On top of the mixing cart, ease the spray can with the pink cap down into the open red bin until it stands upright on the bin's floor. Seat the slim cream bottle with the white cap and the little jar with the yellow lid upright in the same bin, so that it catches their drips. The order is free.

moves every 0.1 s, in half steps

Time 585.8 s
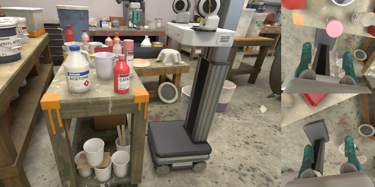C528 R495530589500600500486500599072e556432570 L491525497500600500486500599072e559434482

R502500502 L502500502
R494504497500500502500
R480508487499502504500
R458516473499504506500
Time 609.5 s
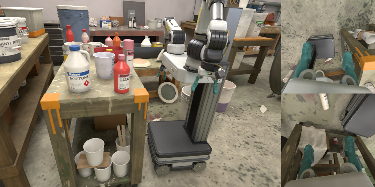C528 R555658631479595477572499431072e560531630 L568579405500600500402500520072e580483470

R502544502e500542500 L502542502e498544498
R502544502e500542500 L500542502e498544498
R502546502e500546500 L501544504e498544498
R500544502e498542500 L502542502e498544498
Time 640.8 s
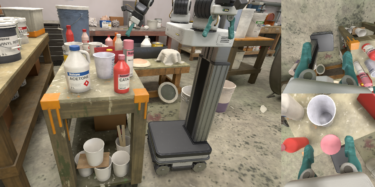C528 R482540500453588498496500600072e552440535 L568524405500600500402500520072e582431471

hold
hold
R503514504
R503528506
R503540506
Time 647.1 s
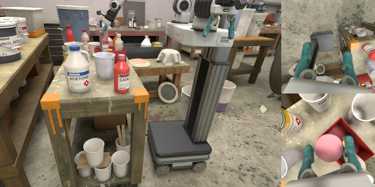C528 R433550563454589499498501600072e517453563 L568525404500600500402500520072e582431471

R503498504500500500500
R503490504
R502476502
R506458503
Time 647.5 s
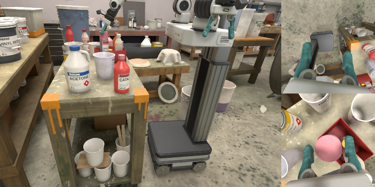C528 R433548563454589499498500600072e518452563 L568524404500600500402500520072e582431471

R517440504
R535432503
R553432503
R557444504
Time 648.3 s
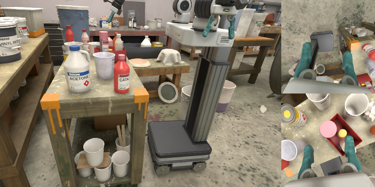C528 R445530563454589499498500600072e534439563 L568525404500600500402500520072e582431471

hold
hold
hold
hold
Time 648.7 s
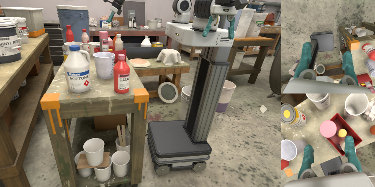C528 R446530563454589499498500600072e534439563 L568524404500600500402500520072e582431471

hold
hold
hold
hold
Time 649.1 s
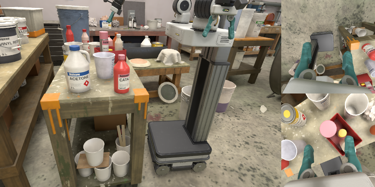C528 R445530563454589499498500600072e534439563 L568525404500600500402500520072e582431471

done
